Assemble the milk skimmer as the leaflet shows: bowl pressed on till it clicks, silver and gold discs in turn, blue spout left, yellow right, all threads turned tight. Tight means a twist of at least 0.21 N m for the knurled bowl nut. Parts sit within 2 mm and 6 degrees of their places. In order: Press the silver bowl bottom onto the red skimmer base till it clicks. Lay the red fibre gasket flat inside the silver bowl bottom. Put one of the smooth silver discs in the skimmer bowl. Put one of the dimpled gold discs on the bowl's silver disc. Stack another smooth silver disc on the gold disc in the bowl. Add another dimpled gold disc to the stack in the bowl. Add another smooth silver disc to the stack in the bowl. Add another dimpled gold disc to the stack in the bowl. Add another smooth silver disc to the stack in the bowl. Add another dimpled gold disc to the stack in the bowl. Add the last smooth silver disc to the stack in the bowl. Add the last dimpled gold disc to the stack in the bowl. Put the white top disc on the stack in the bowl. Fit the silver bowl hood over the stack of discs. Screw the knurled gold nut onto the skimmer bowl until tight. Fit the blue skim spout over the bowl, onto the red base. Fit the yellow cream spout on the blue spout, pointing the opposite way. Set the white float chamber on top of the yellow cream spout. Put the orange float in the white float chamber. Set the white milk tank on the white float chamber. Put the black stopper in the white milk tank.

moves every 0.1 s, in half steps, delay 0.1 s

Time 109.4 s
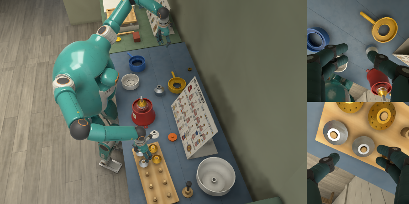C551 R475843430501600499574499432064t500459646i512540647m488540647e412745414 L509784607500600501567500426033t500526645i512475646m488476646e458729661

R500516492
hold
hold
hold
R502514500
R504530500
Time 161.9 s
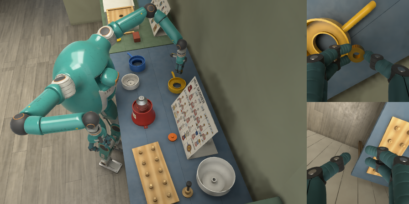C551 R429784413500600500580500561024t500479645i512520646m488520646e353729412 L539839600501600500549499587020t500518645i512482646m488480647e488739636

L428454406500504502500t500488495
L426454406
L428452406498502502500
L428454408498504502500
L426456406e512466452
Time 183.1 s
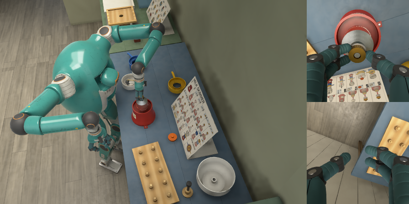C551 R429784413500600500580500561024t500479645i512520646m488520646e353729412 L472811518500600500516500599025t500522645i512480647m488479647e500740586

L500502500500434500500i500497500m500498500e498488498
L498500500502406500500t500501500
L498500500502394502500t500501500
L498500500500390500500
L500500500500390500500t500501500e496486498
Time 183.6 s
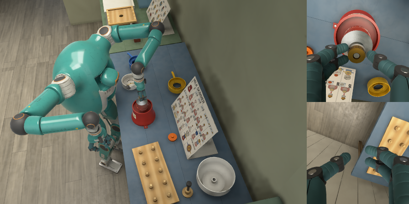C551 R429784413500600500580500561024t500479645i512520646m488520646e353729412 L471811518500600500461500592031t500524645i512476647m488476647e499738585

L500500498500392500500
L500500498500392500500
L498500498500390500500e496486496
L500500498500390500500
L500498498500392500500
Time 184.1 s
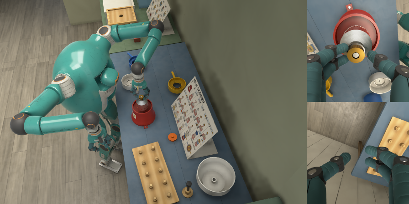C551 R429784413500600500580500561024t500479645i512520646m488520646e353729412 L471811517500600500400500505032t500525646i512476647m488476647e498735584

L500500500500392500500e496484496
L502500500500390500500
L502500498500390500500
L502500498500392500500e494484496
L502500500500392500500
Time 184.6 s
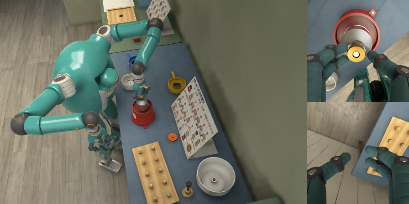C551 R429784413500600500580500561024t500479645i512520646m488520646e353729412 L471811517500600500444500417032t500525646i512476647m488476647e497731583

L502498500500390502500
L502500500502390502500e494484496
L502500500502390500500
L502500500500392500500
L502500502500392500500
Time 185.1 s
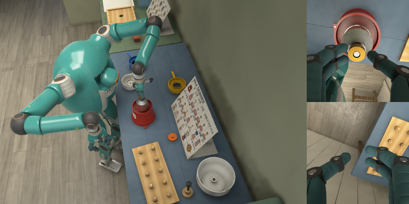C551 R429784413500600500580500561024t500479645i512520646m488520646e353729412 L472811517500600500541500409032t500525646i512476647m488476647e495727582

L502498502500390500500e490476496
L500500502500390500500
L500500502500390500500
L500500502502392500500
L500500502500392500500e488476492
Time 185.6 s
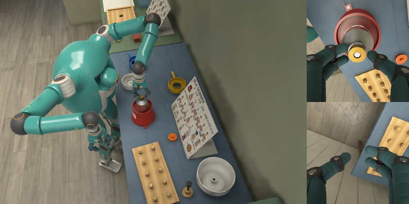C551 R429784413500600500580500561024t500479645i512520646m488520646e353729412 L472811517500600500599500487032t500525646i512476647m488476647e493722582

L500500502500390500500
L498498500500390500500
L500498500500398500500
L500500502500438500500
L500500500500478500500
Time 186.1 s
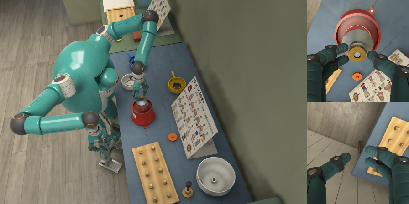C551 R429784413500600500580500561024t500479645i512520646m488520646e353729412 L472810518500600500564500577032t500525646i512476647m488476647e490716580

hold
hold
L500502500t500496500i500505500m500505500
Lt500495500i500506500
L500502502t500495500m500505500
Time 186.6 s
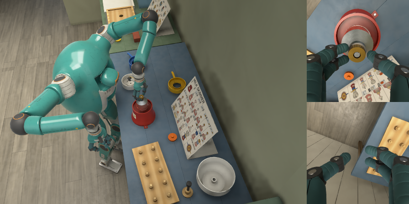C551 R429784413500600500580500561024t500479645i512520646m488520646e353729412 L472811518500600500556500583028t500523646i512478647m488478647e490715579

L500502502500506500500t500495500i500506500m500505500
L500502500500542500500t500499500i500502500m500501500
L500500500500582500500t500495498i500505498m500505498
L502500498500602500500t500490496i500509496m500508497e510518506
L502500498500604500500t500487495i500510496m500510496
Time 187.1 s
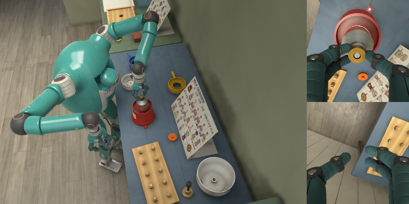C551 R429784413500600500580500561024t500479645i512520646m488520646e353729412 L472811518500600500585500553021t500520645i512482647m488481647e491718580

L500498498500604500500t500489496i500508497m500509497
L500498498500604500500
L500498498500604500500t500489496m500509497
L498498498500604500500e506514504
L498498498500604500500
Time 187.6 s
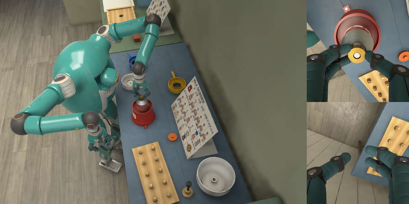C551 R429784413500600500580500561024t500479645i512520646m488520646e353729412 L472811517500600500592500460020t500519645i512482646m488482646e494723582

L498498498500606500500
L498498498498606500500
L498498498498604500500e506512504
L496498500500604500500
L496498500500604500500
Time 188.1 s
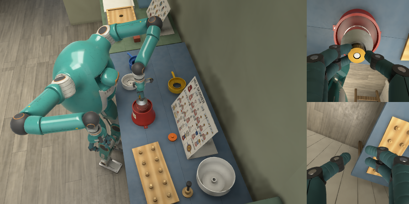C551 R429784413500600500580500561024t500479645i512520646m488520646e353729412 L472811517500600500519500402020t500519645i512482646m488482646e496728583

L496498500500604500500
L496498500500604500500e502510502
L496498500500604500500
L496498500500604500500
L496498502500606500500
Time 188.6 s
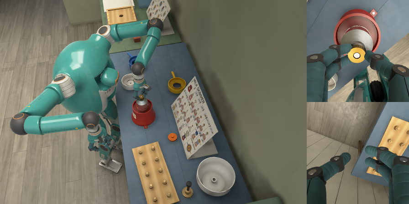C551 R429784413500600500580500561024t500479645i512520646m488520646e353729412 L472811517500600500429500429020t500519645i512482646m488482646e497732583

L496498502500606500500e504508504
L498498502500604500500
L498498502500604500500
L498498502500604502500
L498498502500604502500e502508504
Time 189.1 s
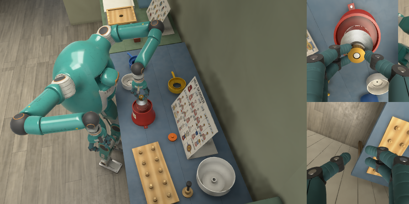C551 R429784413500600500580500561024t500479645i512520646m488520646e353729412 L471811517500600500402500519020t500518645i512482646m488482646e498735584

L498498502500604500500
L500498502498604500500
L500498502500604500500
L500498502500604500500e502506502
L500498500500604500500
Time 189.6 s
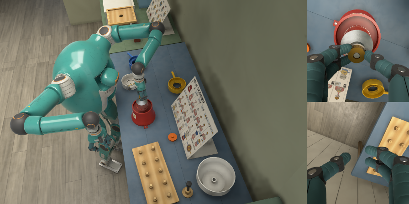C551 R429784413500600500580500561024t500479645i512520646m488520646e353729412 L472811518500600500460500592020t500518645i512482646m488481647e499739585

L500496500500598500500t500492497i500507498m500508497
L500496500500562500500t500497499i500502499m500503499
Lt500501500i500499500m500499500
L498496500500504500500t500502500i500498500m500498500
L498496500500498500500t500503500i500497500m500497500
